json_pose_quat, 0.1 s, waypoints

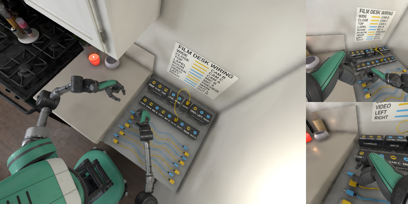R 599 125 52, -20 64 -74, 95 30 0, 10, tips 15 29 124, 15 65 125, 6 44 74, -10 40 66, -21 39 59. L 558 199 262, 19 -63 -75, -95 -30 1, 15, tips 15 -26 124, 15 -68 125, 6 -43 74, -10 -40 66, -22 -39 60. Base. Camera 436 -116 1028, 29 23 -93, 77 -63 8
{"right": {"position": [0.599, 0.125, 0.052], "rotation": [0.290, -0.551, -0.753, -0.212], "gripper": 0.010, "thumb": [0.015, 0.029, 0.124], "index": [0.015, 0.065, 0.125], "middle": [0.006, 0.044, 0.074], "ring": [-0.010, 0.040, 0.066], "little": [-0.021, 0.039, 0.059]}, "left": {"position": [0.558, 0.199, 0.262], "rotation": [0.212, 0.755, -0.553, 0.281], "gripper": 0.015, "thumb": [0.015, -0.026, 0.124], "index": [0.015, -0.068, 0.125], "middle": [0.006, -0.043, 0.074], "ring": [-0.010, -0.040, 0.066], "little": [-0.022, -0.039, 0.060]}, "base": [0.000, 0.000, 0.000]}

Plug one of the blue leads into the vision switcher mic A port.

{"right": {"position": [0.602, 0.124, 0.044], "rotation": [0.290, -0.552, -0.752, -0.213], "index": [0.016, 0.064, 0.125], "middle": [0.007, 0.044, 0.073]}, "left": {"position": [0.558, 0.200, 0.262], "gripper": 0.017, "thumb": [0.015, -0.025, 0.125], "index": [0.014, -0.069, 0.125], "middle": [0.006, -0.044, 0.075], "ring": [-0.010, -0.041, 0.065], "little": [-0.021, -0.039, 0.059]}, "base": [0.000, 0.000, 0.001]}
